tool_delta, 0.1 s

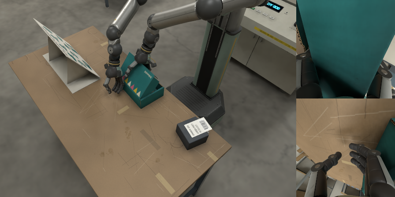R -191 1007 838, -10 88 -45, 74 37 56, 20, tips 0 -20 145, 23 18 146, 0 18 146, -23 20 147. L -61 937 895, -36 89 -28, -72 -45 -53, 111, tips 0 65 145, 23 -63 147, 0 -63 147, -23 -64 147. Base. Camera 1053, 1 79 61, 100 -1 0

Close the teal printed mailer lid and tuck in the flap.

R499501499500500500501t500500500i500500500m500500500r500503501 L500501502500500500499t500501500i500500500m500501500r500500500 B500500500
